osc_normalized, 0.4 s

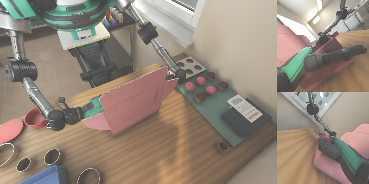R 478 -43 865, 0 57 -82, -8 82 57, 0, tips 49 81 74, 19 30 84, 5 34 80, -9 27 86, -40 123 85. L 533 104 867, 1 -58 -82, 4 82 -57, 18, tips 120 -1 48, 20 -33 72, 5 -33 71, -15 -29 77, -40 -123 85. Base. Camera 807 -61 1397, -52 28 -81, 48 88 0

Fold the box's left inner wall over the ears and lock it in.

[0.000, 0.000, 0.000, 0.000, 0.000, 0.000, 1.00, 0.271, -0.183, 0.047, 0.008, 0.062, 0.113, 0.000, 0.061, 0.138, -0.012, 0.093, 0.133, 0.000, 0.000, 0.000, 0.000, 0.000, 0.000, 0.000, 0.000, 0.000, 0.65, 0.000, 0.000, 0.000, 0.000, 0.000, 0.000, 0.000, 0.000, 0.000, 0.000, 0.000, 0.000, 0.000, 0.000, 0.000, 0.000, 0.000, 0.000]
